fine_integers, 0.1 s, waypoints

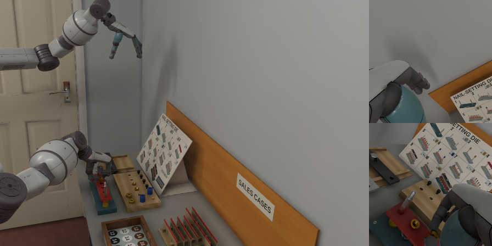R 584 -170 85, 5 1 -100, 98 21 5, 5, tips 25 39 133, 27 74 135, 9 56 78. L 800 131 587, 0 0 -100, -100 0 0, 119, tips 22 14 152, 30 -130 154, 6 -130 154. Base. Camera 236 -1608 888, 44 83 -34, 89 -45 5
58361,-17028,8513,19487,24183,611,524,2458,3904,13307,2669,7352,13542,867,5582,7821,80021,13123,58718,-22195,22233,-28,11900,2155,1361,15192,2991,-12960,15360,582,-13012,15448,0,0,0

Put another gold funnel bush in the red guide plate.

58362,-17029,7813,19490,24171,606,0,2541,4573,12998,2742,6680,13175,871,5577,7833,80000,13068,58746,-22229,22201,1,11900,2155,1360,15192,2991,-12959,15360,582,-13012,15448,7,-2,3
